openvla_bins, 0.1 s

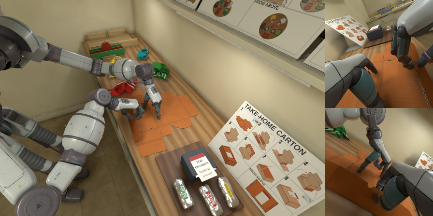R -159 49 997, 13 67 73, 93 -34 14, 9, tips 21 43 152, 30 71 154, 6 74 153. L -64 21 1084, -13 78 61, -71 -50 49, 75, tips 22 7 153, 22 -121 155, 9 -56 78. Base. Camera 1659, 2 -71 -70

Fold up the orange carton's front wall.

120 130 126 128 126 130 19 128 128 128 128 128 128 128 128 128 128 128 128 128 128 128 130 128 128 128 128 127 128 128 128 128 128 128 128
